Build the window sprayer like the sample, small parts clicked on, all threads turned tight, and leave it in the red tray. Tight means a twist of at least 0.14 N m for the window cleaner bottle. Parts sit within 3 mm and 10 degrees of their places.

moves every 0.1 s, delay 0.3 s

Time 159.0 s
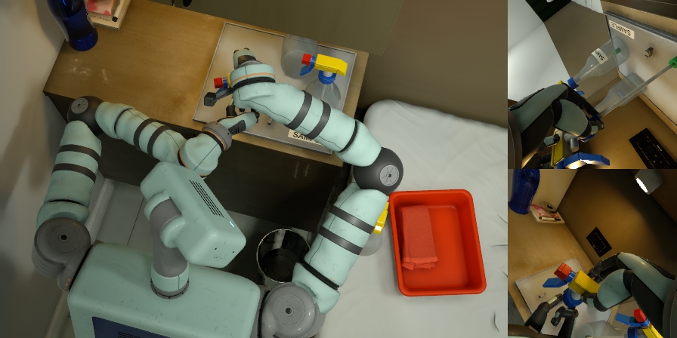C570 R496785399496600505496495600018t510527603i519556605m504558603e559776345 L496803399498522597400503497000t511470604i513451605m505462553e413812389

R500498499 Lt503488496i502513495
R500499499 Lt501496499i501504499
R499500499 Lt500501500i500499500
R499500499 Lt500501500i500499500
R500500499 Lt500502500i500499500
L500499498t501502500i500498500
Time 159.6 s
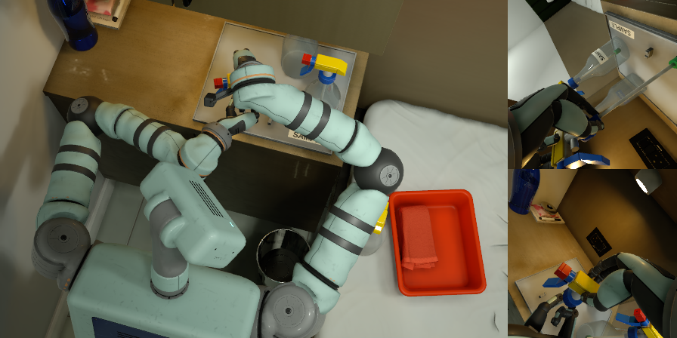C570 R496785398496600505495495600018t510527603i519556605m504558603e559776345 L496803399498523597400503497002t511471604i513450606m505462553e413812389

L500498494t501505500i500494500m500500501
R499499499 L500498488t501509500i500490499m500500502
R499495499 L500497481m500501506
R500491499 L500495477i500495500m500500505
R500489498 L500496479t501502500m500500505e513502497
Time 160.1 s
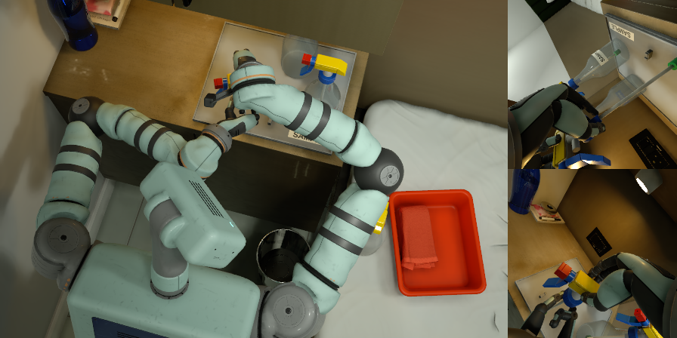C570 R496785398496600505495495600018t510527603i519556605m504558603e559776344 L496803397498523597400503497009t512475604i513446606m506462553e413812389

R499490498 L500497485m500500504
R499493499 L499498492m500501504
hold
hold
hold
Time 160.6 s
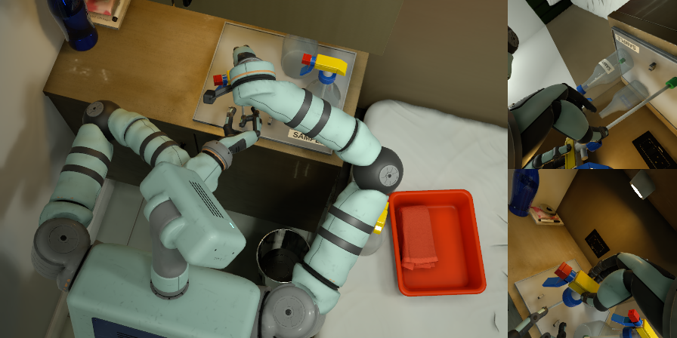C570 R496781398496600505495495600018t510527603i519556605m504558603e558773344 L496802388498523597400503498018t513482604i513439605m506463560e420814387

hold
hold
L500499498
hold
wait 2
Lt500501500i500499500
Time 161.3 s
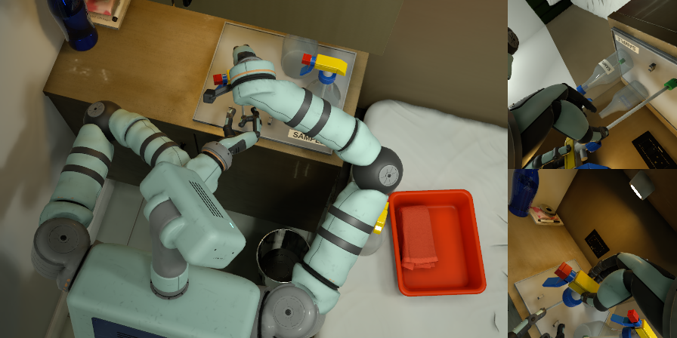C570 R496781398496600505495495600018t510527603i519556605m504558603e558773344 L496802388498523597400503497018t513482604i513439605m505464562e421814387

Lt500507501i500492501m499499510
Lt500517501i502482501m498488529
Lt500524499i504477499m498469539
Lt500522498i504481498m498451531
Li503489498m500462515
Lm500476502
Lm501489499
